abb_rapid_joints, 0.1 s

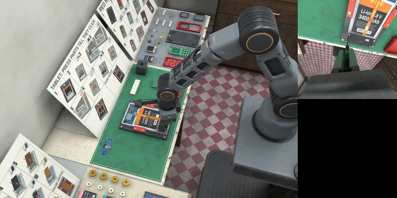R joints -13 26 119 0 36 -12, 442 87 109, 0 0 -100, 43 -90 0, 13. Torso joints 522. Base. Camera 294 742 1121, 19 -57 -80, -96 -30 -1
MoveAbsJ [-12.8,25.7,118.9,0.0,35.5,-12.5], vmax, fine, tool0;
g_MoveTo 12.8;
Set_torso [521.8];
Set_base [0.0,0.0,0.0];

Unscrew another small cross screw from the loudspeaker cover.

MoveAbsJ [-12.8,26.1,118.9,-0.1,35.1,-42.9], vmax, fine, tool0;
g_MoveTo 7.0;
Set_base [0.1,0.0,0.0];
